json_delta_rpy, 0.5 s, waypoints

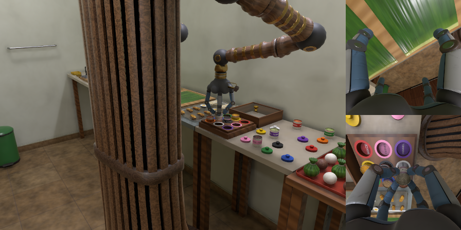R 467 37 114, 0 0 -100, -57 82 0, 37, tips 0 -28 178, 27 0 178, 0 29 178, -30 0 178. L 617 736 164, 0 0 -100, 0 -100 0, 195, tips 0 110 179, 110 0 179, 0 -110 179, -110 0 179. Base. Camera -667 -752 581, 67 67 -34, 70 -71 -2

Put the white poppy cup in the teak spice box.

{"right": {"position": {"x": -0.6, "y": 0.0, "z": -28.7}, "rotation": {"roll": 0.0, "pitch": -0.2, "yaw": -0.4}, "grip": 0.11, "thumb": {"thumb_x": 0.0, "thumb_y": 12.6, "thumb_z": -6.5}, "index": {"index_x": -19.9, "index_y": -0.1, "index_z": -10.4}, "middle": {"middle_x": 0.0, "middle_y": -18.2, "middle_z": -9.3}, "ring": {"ring_x": 20.2, "ring_y": -0.1, "ring_z": -9.6}}, "left": {"position": {"x": -0.3, "y": 0.0, "z": 0.2}, "rotation": {"roll": 0.1, "pitch": -0.2, "yaw": 0.0}}, "base": {"forward": 0.5, "left": 0.0, "turn_left": 0.0}}
